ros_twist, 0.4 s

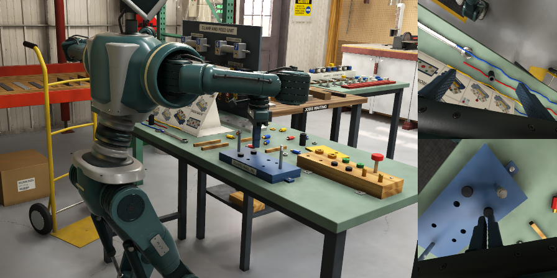R 378 -202 65, 0 0 -100, 50 87 0, 5. L 280 361 174, -1 0 -100, -32 95 0, 110. Base. Camera -628 -1303 506, 57 77 -28, 81 -59 3

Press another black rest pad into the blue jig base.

right_twist: {linear: {x: 0.081, y: -0.171, z: 0.062}, angular: {x: 0.00, y: 0.00, z: -0.14}}
right_gripper: {position: 0.034}
left_twist: {linear: {x: 0.000, y: 0.000, z: 0.000}, angular: {x: 0.00, y: 0.00, z: 0.00}}
left_gripper: {position: 0.110}
cmd_vel: {linear: {x: 0.000, y: 0.000}, angular: {z: 0.000}}
